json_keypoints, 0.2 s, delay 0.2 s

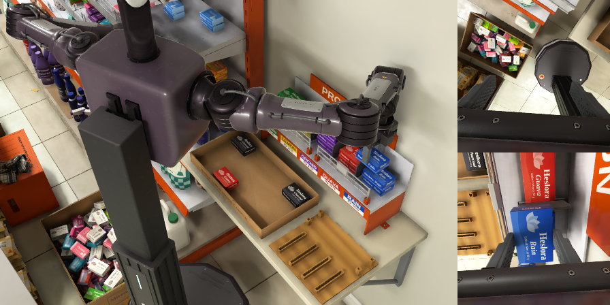R 419 -511 1078, 0 1 -100, 91 -41 0, 55. L 260 290 1058, 0 0 -100, 0 -100 0, 110. Base. Camera -718 -750 2240, 58 39 -72, 52 -86 -5
{"right": {"points": [419.2, -511.3, 1197.7, 384.9, -495.6, 1077.8, 453.1, -525.9, 1077.5]}, "left": {"points": [260.1, 289.6, 1178.4, 259.9, 224.6, 1058.3, 260.0, 354.6, 1058.4]}, "base": [0.0, 0.0, 0.000]}

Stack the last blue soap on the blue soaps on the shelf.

{"right": {"points": [424.1, -541.2, 1197.2, 391.6, -526.9, 1077.1, 457.1, -555.9, 1077.3]}, "left": {"points": [260.3, 289.3, 1178.3, 260.1, 224.4, 1058.3, 260.1, 354.4, 1058.4]}}
